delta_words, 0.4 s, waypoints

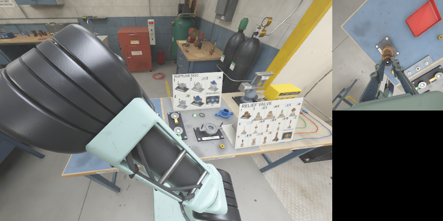R -300 457 351, 0 100 0, 27 0 96, 23. Base. Camera 1575, 0 72 70, 100 0 0

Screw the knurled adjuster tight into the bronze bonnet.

R left 1 up 1 near 1 open 11 B500500500
